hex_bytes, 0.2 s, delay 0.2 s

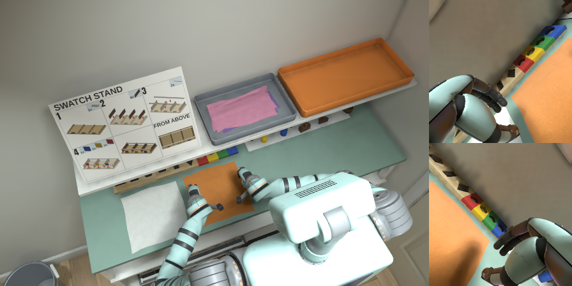R 60 1333 643, -5 99 15, -33 -16 93, 30, tips 13 18 105, 18 61 105, 3 61 105. L -129 1333 576, -6 99 15, 33 16 -93, 31, tips 13 -18 104, 17 -61 105, 3 -61 105. Base. Camera 1449, -3 85 53, 100 4 0

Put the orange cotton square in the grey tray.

7FE83C93281880B822A048008008008008008008008008007F77BA9268008008009E3800800800800800800800800800800800800
